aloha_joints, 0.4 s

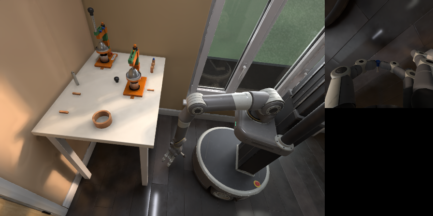R joints -21 91 -1 90 -42 -4 2, 459 148 158, 2 3 -100, 45 89 3, 7, tips 0 -18 158, 30 95 176, 0 12 160, -30 95 176. Torso joints 490. Base. Camera 434 767 1426, 18 -65 -74, -93 -35 8
[-0.360, 1.591, -0.020, 1.570, -0.737, -0.072, 0.035, 0.04, 0.000, -0.018, 0.158, 0.030, 0.095, 0.176, 0.000, 0.012, 0.160, -0.030, 0.095, 0.176, 0.490, 0.000, 0.000, 0.000]

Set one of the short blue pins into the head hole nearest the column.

[-0.359, 1.604, -0.019, 1.555, -0.750, -0.069, 0.045, 0.00, 0.000, -0.013, 0.155, 0.030, 0.095, 0.176, 0.000, 0.004, 0.156, -0.030, 0.095, 0.176, 0.533, 0.000, 0.000, 0.000]
